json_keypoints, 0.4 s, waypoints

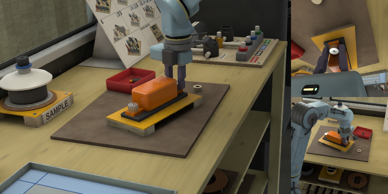R 501 -187 924, 1 0 -100, -95 32 -1, 27. Camera 96 807 1331, 42 -83 -38, -90 -43 -6
{"arm": {"points": [500.2, -187.3, 1044.4, 523.0, -194.8, 924.6, 478.7, -179.8, 924.3]}}

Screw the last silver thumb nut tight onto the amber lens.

{"arm": {"points": [501.9, -193.0, 1044.6, 525.7, -190.0, 924.8, 479.3, -196.0, 924.5]}}
